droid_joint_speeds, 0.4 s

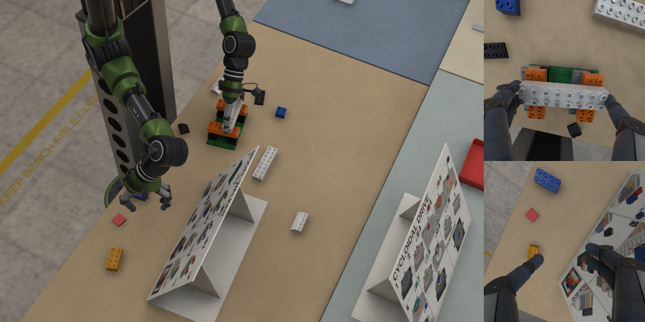R joints 24 -17 105 -38 -101 -74, 278 -382 163, 0 0 -100, 68 74 0, 63, tips 0 -40 145, 12 40 146, -12 40 146. L joints -36 -30 100 34 -40 125, 234 61 88, 1 0 -100, 34 -94 1, 122, tips 0 68 146, 12 -70 146, -12 -70 146. Torso joints 823. Base. Camera 941 -926 1536, -32 48 -82, 81 58 2

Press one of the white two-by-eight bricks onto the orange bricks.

[0.00, 0.00, 0.00, 0.00, 0.00, 0.00, 0.50, 0.000, 0.000, 0.000, 0.000, 0.000, 0.000, 0.000, 0.000, 0.000, 0.00, 0.03, -0.10, 0.05, 0.05, -0.06, 0.15, 0.000, 0.003, -0.001, 0.000, 0.005, 0.001, 0.000, 0.002, 0.001, -0.001, 0.000, 0.000, 0.000]
